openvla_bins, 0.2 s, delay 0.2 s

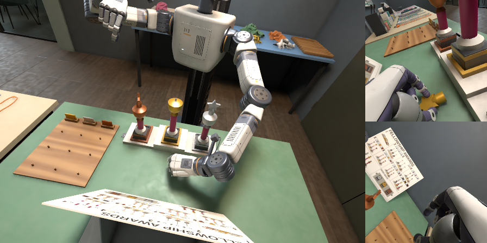R -233 -288 612, -32 87 37, 20 44 -87, 22, tips 15 21 124, 15 73 126, 6 43 74, -10 40 66, -21 39 59. L -26 174 713, -24 38 89, 95 26 15, 9, tips 16 -30 123, 16 -64 124, 6 -43 69, -10 -40 61, -21 -40 55. Base. Camera 1417, 12 -71 -69

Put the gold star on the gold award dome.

128 128 128 128 128 128 58 128 128 128 128 128 128 128 128 128 128 128 128 128 128 128 133 114 106 112 124 129 0 128 130 128 127 127 128 128 128 127 128 127 127 128 128 127 128 128 128
